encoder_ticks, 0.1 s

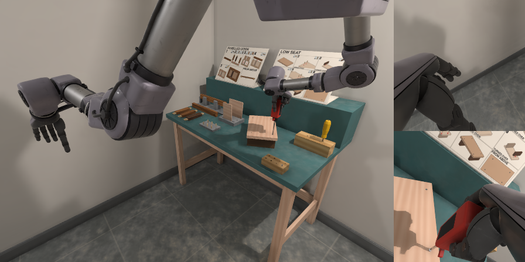R joints -20 24 96 -14 -80 107, 283 -520 252, 6 -1 -100, -9 -100 0, 36, tips 9 20 123, 23 69 124, 5 72 124, -12 43 56, -28 40 51. L joints 21 20 75 22 -60 -6, 594 423 335, 0 0 -100, -100 0 0, 96, tips 15 12 123, 26 -105 124, 5 -106 125, -16 -106 122, -40 -102 103. Torso joints 795. Base. Camera -154 489 669, 65 -60 -47, -70 -72 -4
1819,2322,3140,1885,1135,3264,36,9,20,123,23,69,124,5,72,124,-12,43,56,-28,40,51,2289,2273,2897,2300,1368,1980,96,15,12,123,26,-105,124,5,-106,125,-16,-106,122,-40,-102,103,795,0,0,2048

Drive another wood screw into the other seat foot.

1825,2306,3109,1876,1141,3269,21,18,54,113,22,55,121,5,56,119,-12,42,56,-27,40,51,2286,2277,2901,2302,1365,1981,96,15,12,123,26,-105,124,5,-106,125,-16,-106,122,-40,-102,103,794,0,0,2048
